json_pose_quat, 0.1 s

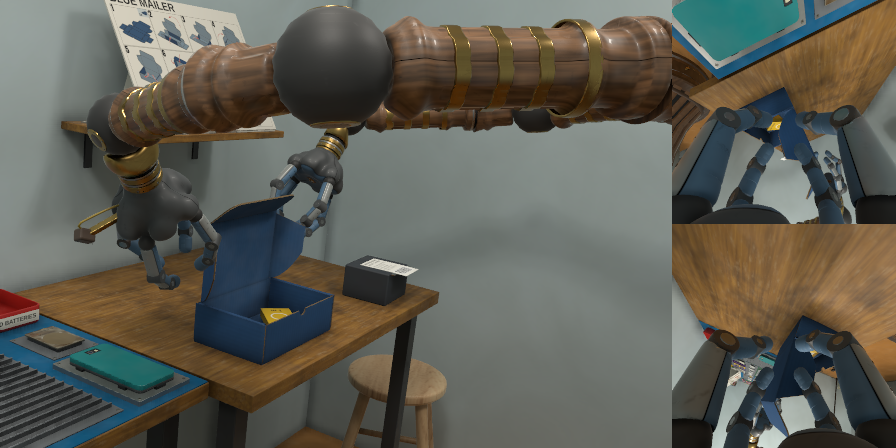R 865 -108 974, 9 59 -80, -94 32 13, 51, tips 0 -35 179, 35 0 179, -1 35 178, -35 0 179. L 808 290 976, 11 -59 -80, 93 35 -13, 51, tips 0 36 179, 35 0 179, 0 -35 179, -35 0 179. Base. Camera 54 1140 1309, 47 -85 -21, -86 -50 11
{"right": {"position": [0.865, -0.108, 0.974], "rotation": [0.213, -0.535, 0.784, 0.230], "gripper": 0.051, "thumb": [0.000, -0.035, 0.179], "index": [0.035, 0.000, 0.179], "middle": [-0.001, 0.035, 0.178], "ring": [-0.035, 0.000, 0.179]}, "left": {"position": [0.808, 0.290, 0.976], "rotation": [0.218, 0.525, 0.791, -0.228], "gripper": 0.051, "thumb": [0.000, 0.036, 0.179], "index": [0.035, 0.000, 0.179], "middle": [0.000, -0.035, 0.179], "ring": [-0.035, 0.000, 0.179]}, "base": [0.000, 0.000, 0.000]}

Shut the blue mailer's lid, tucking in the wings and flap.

{"right": {"rotation": [0.211, -0.539, 0.782, 0.231], "index": [0.035, -0.001, 0.179], "middle": [0.000, 0.036, 0.178]}, "left": {"position": [0.845, 0.279, 0.974], "rotation": [0.212, 0.536, 0.785, -0.228], "middle": [0.000, -0.035, 0.178], "ring": [-0.035, 0.001, 0.178]}}
